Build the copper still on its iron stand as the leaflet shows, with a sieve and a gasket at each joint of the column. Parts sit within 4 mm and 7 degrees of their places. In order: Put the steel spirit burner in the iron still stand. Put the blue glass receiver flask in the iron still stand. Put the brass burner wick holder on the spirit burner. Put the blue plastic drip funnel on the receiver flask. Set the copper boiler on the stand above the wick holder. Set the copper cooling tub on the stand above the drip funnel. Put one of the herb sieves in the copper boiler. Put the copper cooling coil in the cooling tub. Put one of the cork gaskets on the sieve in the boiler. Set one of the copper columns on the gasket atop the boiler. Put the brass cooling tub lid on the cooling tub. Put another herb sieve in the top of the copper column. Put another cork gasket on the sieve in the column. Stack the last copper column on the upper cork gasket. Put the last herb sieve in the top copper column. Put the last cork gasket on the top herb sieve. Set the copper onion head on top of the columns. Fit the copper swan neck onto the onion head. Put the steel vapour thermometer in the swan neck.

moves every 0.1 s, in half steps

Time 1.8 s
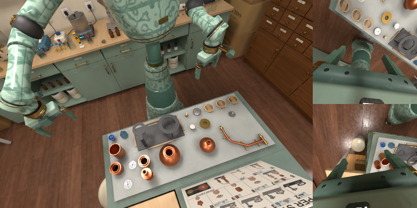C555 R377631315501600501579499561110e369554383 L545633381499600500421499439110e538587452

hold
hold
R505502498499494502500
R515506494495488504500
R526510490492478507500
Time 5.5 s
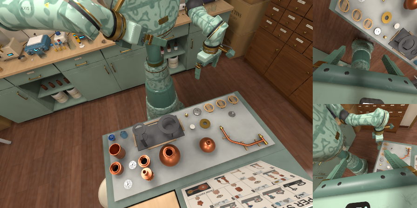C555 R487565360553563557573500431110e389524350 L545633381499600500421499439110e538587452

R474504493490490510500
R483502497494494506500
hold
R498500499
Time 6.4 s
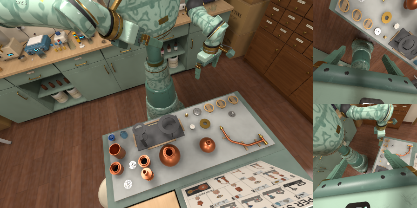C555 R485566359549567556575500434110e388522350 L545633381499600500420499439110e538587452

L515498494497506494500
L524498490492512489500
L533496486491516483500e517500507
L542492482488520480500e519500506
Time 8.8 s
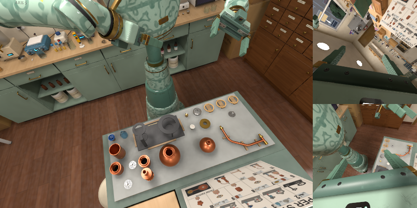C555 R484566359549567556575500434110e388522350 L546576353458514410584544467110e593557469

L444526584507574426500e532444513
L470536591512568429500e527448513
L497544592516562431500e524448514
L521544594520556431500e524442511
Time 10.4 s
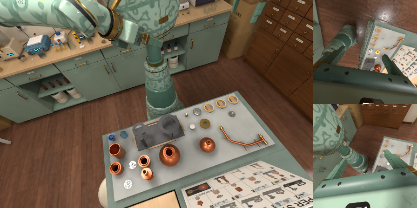C555 R484566359549567556575500434110e388522350 L583585412494600496532498405110e605520483

L527488522510500487500
L517488514505500491500
L510494508503500495500
hold
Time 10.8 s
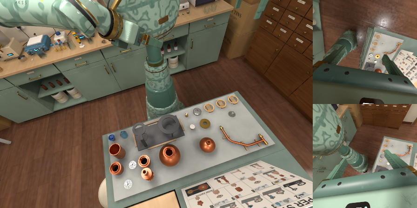C555 R484566359549567556575500434110e388522350 L586584414500600500532500405110e605518484

hold
hold
R500502500 L497502501
R499508502e500514500 L499508502e500514500
R499516502e499526502 L499514502e503524499
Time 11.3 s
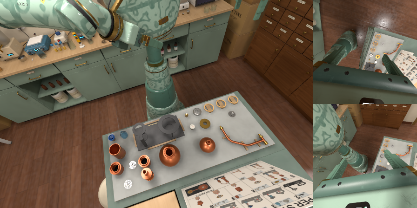C555 R484567359549567556575500434110e388523350 L586585414500600500532500405110e605519483

R499522502e499534502 L500522500e500530500
R500526500e500536500 L500526500e500530500
R500536500e500544500 L500536500e500538500
R500542500e500550500 L499542502e500544500
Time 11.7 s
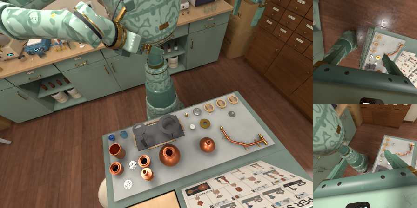C555 R484574359549567556575500434110e388531350 L586592414500600500532500405110e605526484

R500546500e500552500 L500548500e500548500
R499554502e500556500 L500554500e501552498
R500560500e500558500 L500560500e501554498
R500556500e500556500 L500554500e501552498
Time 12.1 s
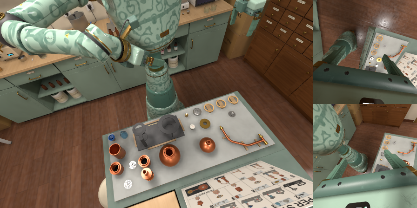C555 R484586359549567556575500434110e388542350 L586604414500600500532500405110e605536483

R500548500e500552500 L499548502e502550501
R499544502e500550500 L499546502e502548501
R499546502e500550500 L499546502e501548498
R500542500e501546498 L500542500e501544498
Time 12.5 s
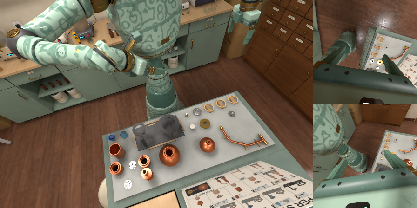C555 R484595359549567556575500434110e388553350 L586613414500600500532500405110e606546483

R500542500e501546498 L500542500e501544498
R500546500e500548500 L500546500e503546499
R499544502e500546500 L500542500e503544499
R499542502e501544498 L499540502e503544499
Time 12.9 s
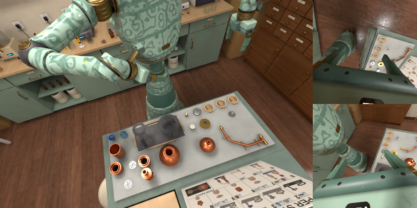C555 R485604359549567556575500434110e388563350 L586622414500600500532500405110e606556483

R499544502e501548498 L499544502e503546499
R500546500e501550498 L500548500e503548499
R500546500e501548498 L500546500e504548497
R500546500e501548498 L500544500e504548497
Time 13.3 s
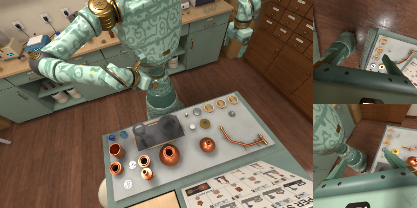C555 R485614358549567556575500434110e388572350 L586632414500600500532500405110e607565483

R499546502e501550498 L499548502e504550497
R499548502e501550498 L499550502e504550497
R500546500e501548498 L500544500e504548497
R502540501499500502500e502544497 L500540500e504544497
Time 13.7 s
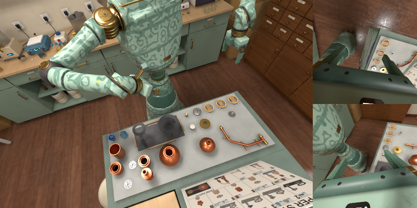C555 R485624358549567556575500434110e388583349 L586642414500600500532500405110e608576483

R500542500e502544497 L500542500e504544497
R500542500500500500500e499544497 L500542500e504544497
R499544502e499544497 L499544502e505546498
R499542502e499544497 L499544502e505546498
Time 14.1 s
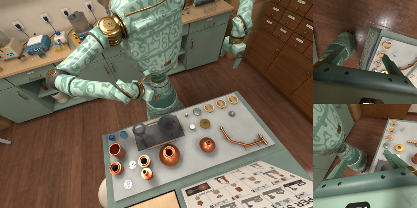C555 R485633359549567556575500434110e388592349 L586651414500600500532500405110e609585482

R500546500e499548497 L499548502e506550497
R500548500e499550497 L500548500502500501500e506552497
R500548500e499548497 L500546500e506550497
R499546502e499546497 L500546500e505550498
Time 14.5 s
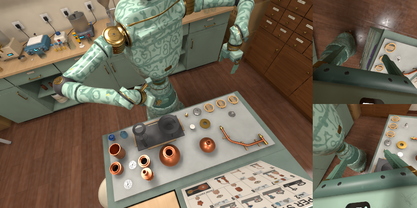C555 R485643358549567556575500434110e388602348 L586661414500600501532501405110e610595482

R499540502e499542497 L500540500e505544498
R499538502e500538496 L499538502e505542498
R500540500e500540496 L499540502e507544499
R500544500e500544496 L500544500e507548499
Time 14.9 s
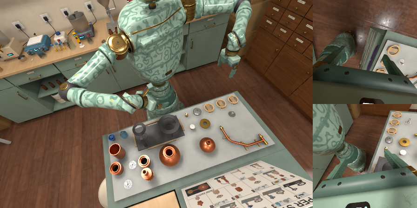C555 R485651358549567556575500434110e388610348 L586669414500600501532501405110e611605482

R500544500e499544497 L500542500e507548499
R499538502e499538497 L500538500e507544499
R499530502e499534497 L499530502e507540499
R499522502e499530497 L499522502e507534499
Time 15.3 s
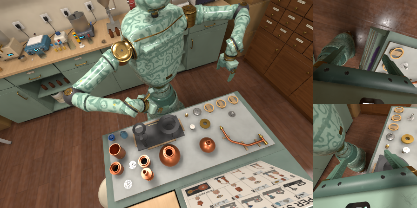C555 R485659359549567556575500434110e387618347 L586677414500600501532501405110e613614481

R499514502e499520497 L499514502e504522500
Re500514500 L500508500498500499500
hold
R499502502
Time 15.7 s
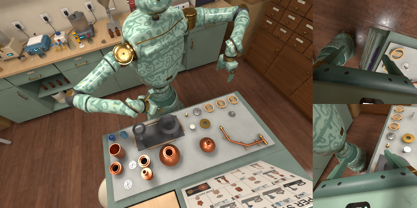C555 R484660359549567556575500434110e387621347 L586678414500600500532500405110e613617481

hold
hold
hold
B500500497
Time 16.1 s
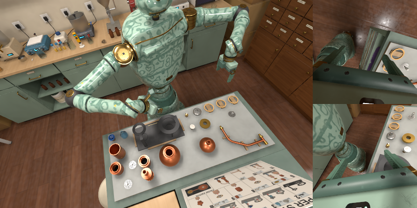C555 R484660359549567556575500434110e387622347 L586678414500600500532500405110e613617481

B500498487
B500496473
B499494459
B499493447
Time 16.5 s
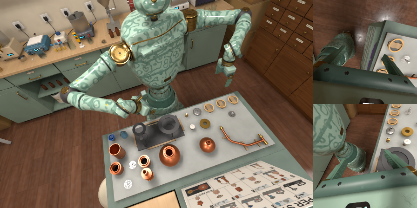C555 R474660357554567551569500427110e379622353 L580678403500600500523500403110e613617471

B499492436
B499491430
B499490424
B499489423
